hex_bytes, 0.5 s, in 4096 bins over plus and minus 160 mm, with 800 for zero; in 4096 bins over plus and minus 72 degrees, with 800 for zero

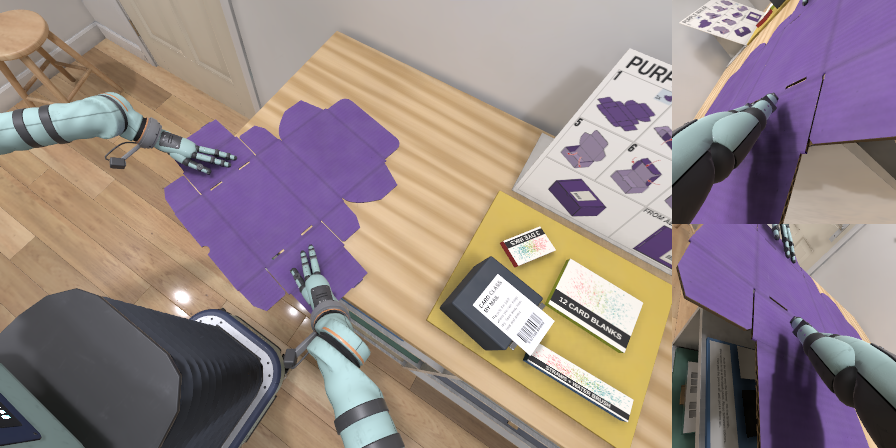R -33 661 118, -3 99 14, -24 -14 96, 24, tips 46 88 62, 22 120 82, 3 129 85. L -319 666 413, 13 99 -1, -99 13 3, 29, tips 46 -87 63, 22 -124 78, 3 -134 79. Base. Camera 1440, 1 93 38, 100 -1 0

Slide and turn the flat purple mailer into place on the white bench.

7087DB7FF80781E6F9DDF8008008008057FB80C8067F880EA869257DE80A7EA6F7D6D80080080080383882D80A81B812800800800
